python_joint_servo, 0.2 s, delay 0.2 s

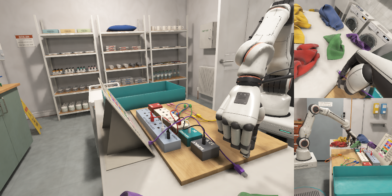R joints -9 15 103 -6 41 -11, 645 127 75, -18 4 -98, 98 13 -18, 5, tips 22 47 176, 23 86 178, 9 62 105, -14 57 94, -31 55 84. Torso joints 390. Base. Camera 1134 312 388, -53 -80 -29, -82 57 -6
arm.servo_j([-0.153, 0.259, 1.801, -0.109, 0.709, -0.192])
arm.gripper.move(0.005)
arm.move_thumb(0.022, 0.047, 0.176)
arm.move_index(0.023, 0.086, 0.178)
arm.move_middle(0.009, 0.062, 0.105)
arm.move_ring(-0.014, 0.057, 0.094)
arm.move_little(-0.031, 0.055, 0.084)
torso.move(0.390)
base.move(0.000, 0.000, 0.000)

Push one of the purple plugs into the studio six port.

arm.servo_j([-0.208, 0.159, 1.891, -0.388, 0.595, 0.297])
arm.move_index(0.022, 0.086, 0.178)
arm.move_middle(0.008, 0.062, 0.105)
arm.move_ring(-0.014, 0.057, 0.093)
arm.move_little(-0.030, 0.055, 0.084)
